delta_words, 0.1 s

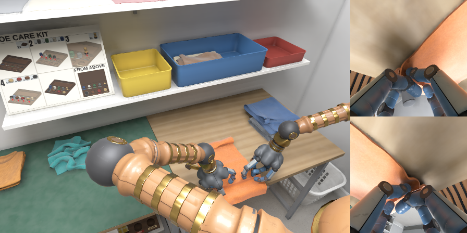R 386 900 653, -32 94 -11, 33 0 -94, 2, tips 0 -6 176, -20 0 142, 0 16 177, -62 0 179. L 202 901 588, 33 94 11, -33 0 94, 2, tips 0 6 176, -20 0 142, -1 -17 178, -62 0 179. Base. Camera 920, 0 64 77, 100 -1 0

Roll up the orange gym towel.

R right 0 close 2t500512493i500500501m500487493r500500500 L down 1 tipaway 0 close 2t500489493i500500501m501512494r499500500 B500500500
